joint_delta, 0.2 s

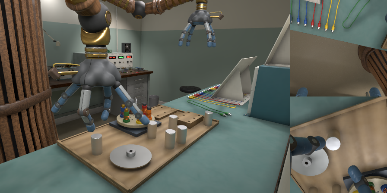R joints 67 89 -138 134 51 -58 -1, 383 -316 109, 0 0 -100, 17 99 0, 64, tips 0 -45 179, 146 0 158, 0 39 179, -142 0 161. L joints 45 72 -74 83 69 -103 145, 777 325 338, 0 0 -100, 37 -93 0, 195, tips 0 110 179, 110 0 179, 0 -110 179, -110 0 179. Torso joints 566. Camera 548 -838 330, -5 96 -26, 100 6 3

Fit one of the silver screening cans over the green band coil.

R524487502495495491476484t500510496i497500503m500482493r498500498
